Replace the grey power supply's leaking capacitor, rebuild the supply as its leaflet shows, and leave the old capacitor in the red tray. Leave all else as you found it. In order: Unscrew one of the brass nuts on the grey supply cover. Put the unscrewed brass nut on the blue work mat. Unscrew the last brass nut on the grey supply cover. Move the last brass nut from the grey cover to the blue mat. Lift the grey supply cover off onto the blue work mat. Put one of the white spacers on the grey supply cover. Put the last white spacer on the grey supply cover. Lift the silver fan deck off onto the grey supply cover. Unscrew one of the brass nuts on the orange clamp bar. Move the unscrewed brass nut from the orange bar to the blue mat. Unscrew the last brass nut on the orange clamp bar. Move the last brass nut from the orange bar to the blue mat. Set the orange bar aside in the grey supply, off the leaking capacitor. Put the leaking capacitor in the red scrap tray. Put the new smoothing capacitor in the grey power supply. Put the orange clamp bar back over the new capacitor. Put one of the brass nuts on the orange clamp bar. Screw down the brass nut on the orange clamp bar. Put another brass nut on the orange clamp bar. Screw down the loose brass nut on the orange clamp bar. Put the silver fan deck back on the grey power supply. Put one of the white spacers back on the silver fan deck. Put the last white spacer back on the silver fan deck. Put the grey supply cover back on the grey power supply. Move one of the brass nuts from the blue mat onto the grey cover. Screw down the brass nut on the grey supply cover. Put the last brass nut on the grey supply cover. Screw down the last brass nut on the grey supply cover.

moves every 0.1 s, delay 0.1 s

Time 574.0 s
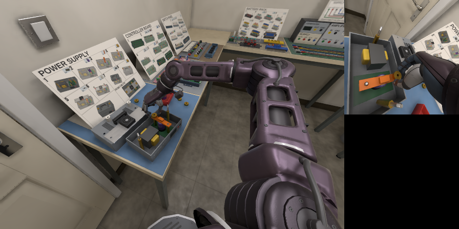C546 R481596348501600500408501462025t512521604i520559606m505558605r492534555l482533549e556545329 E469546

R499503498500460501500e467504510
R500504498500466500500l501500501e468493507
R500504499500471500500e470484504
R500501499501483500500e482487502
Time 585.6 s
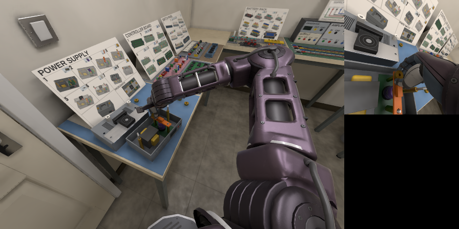C546 R480598348499600500456500590020t511522604i519555605m503554605r492536547l481535542e557536327 E469546

R506471505500495499500t501494500i500506500m502507500r500499503
R513466512500489500500t501497500i500503500m502504500r500498506
R523468522500481500500l501499504
R531476530500474500500r500500503l501499503
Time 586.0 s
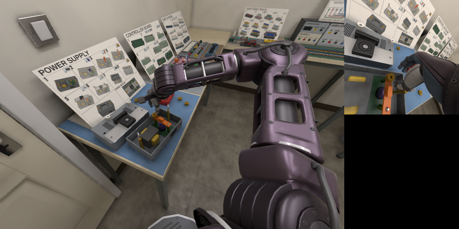C546 R484586351500600500447500585033t512517604i519562605m505562605r492534551l481534545e565533323 E469546

R536493536500469500500r500500503l500500502
R538512537501467500500r500500502l500500501
R537527537501468500500l500500501
R535534534501469500500r500500501l501499502
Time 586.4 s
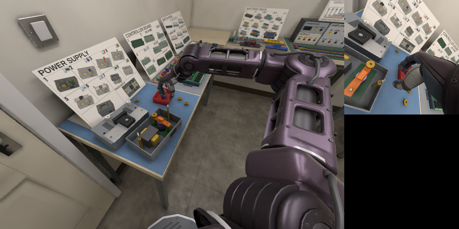C546 R498585366500600499418500557032t512517604i519561605m505562605r492534555l482534548e575540319 E469546

R533536533501470499500l500500501
R532536532501471500500l500500501
R530534530501473500500l500500501e475518517
R527530527501476500500e470517517
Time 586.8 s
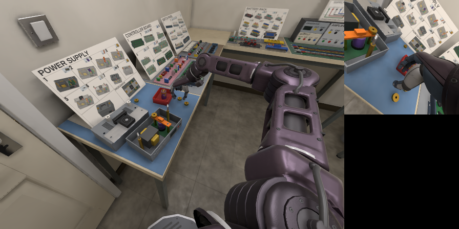C546 R511600379500600499402500521032t512517604i519561605m505562605r492534555l482533550e569548323 E469546

R520521520502481500500
R513514513501487500500
R507506506
hold
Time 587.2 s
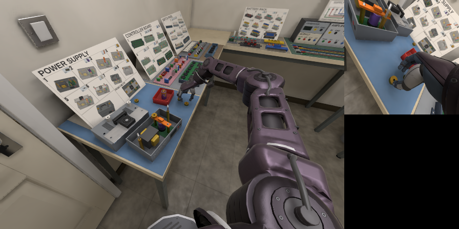C546 R518608386499600499400499499032t512517604i519561605m505562605r492534555l482533550e561553327 E469546

hold
hold
hold
R500506499
R500513498
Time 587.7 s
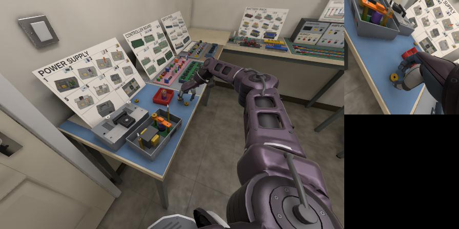C546 R518609387500600500400500497032t512517604i519561605m505562605r492534555l482533550e559554328 E469546

R500516498
R500514499
R500508499
hold
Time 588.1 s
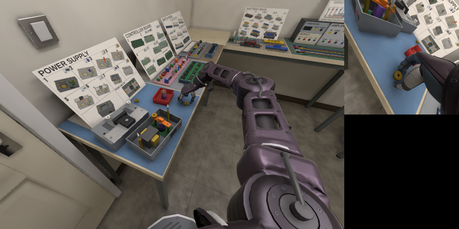C546 R519615387500600499400500497032t512517604i519561605m505562605r492534555l482533550e558557328 E469546

hold
Rt500505500i500496500m501496500
hold
Ri500496500m500496500
Rt500504500i500496500m500496500
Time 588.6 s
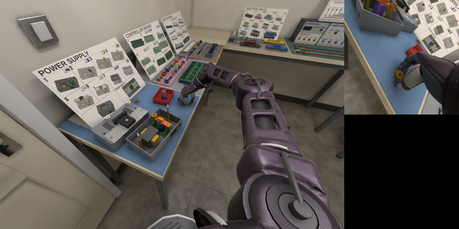C546 R519615387500600500400500497026t512520604i519559605m506559605r492534555l482533550e558557328 E469546

Rt500504500i500496500m500496500
Rt500504500i500496500m500496500
Rt500499500i500499500m500496500
Rt501504499i500498499m500499499l500500499
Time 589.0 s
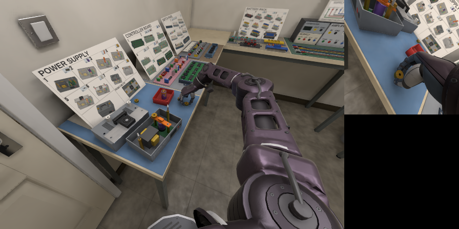C546 R519615387500600500400500497020t512523605i520555605m506555605r492534555l482533550e559557328 E469546

Rt501511497i500495498m500497498r500500498l500500498
R500498498t502518494i499493497m499494497
R499491498t502518494i499492498r500500497l501500498
R498483496501498500500m500492498l501501498
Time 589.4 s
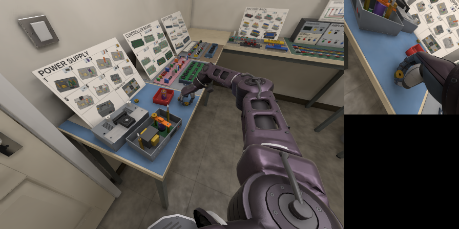C546 R519615387500600500400500497017t513525604i520554605m505555604r492534554l482533549e559556328 E469546

R494477488500492500500i499491498m500492497r500500498
R490475478500485500500t501515495r500500498l500500498
R485471469500478500500r500500498l500500498
R482467462500473500500e507482496
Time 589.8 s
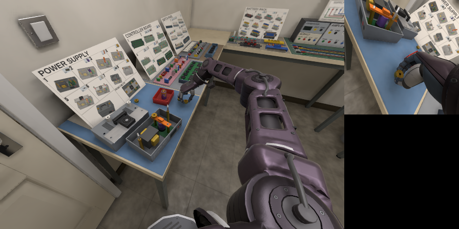C546 R517607383500600500401500487016t513525604i520554605m505554605r492534552l482534547e561553327 E469546

R479465459500471500500r500500498l500500498e504479497
R478465458500470500500e499472498
R478466457499470500500e492459498
R479469457499470500500r500501498l500501499e486451497
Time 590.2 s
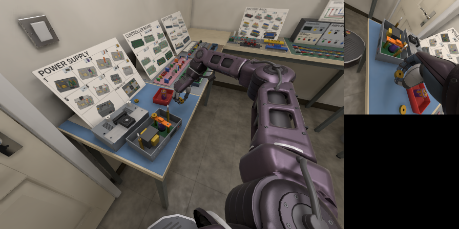C546 R508593366500600501415501447016t512525604i520554605m505554605r492534549l482534544e563540326 E469546

R479481456499469500500e482459498
R479495454499468500500e482474500
R480507457499470500500e484488502
R482511462500473500500t502515495i498491497r499501499l500500499e485496504
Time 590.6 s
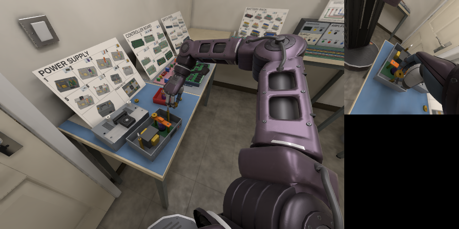C546 R501587349500600500444500417016t512525604i520554605m505554605r492535548l482535544e556528326 E469546

R486510471500479500500
R490507480500486500500
hold
R498501496
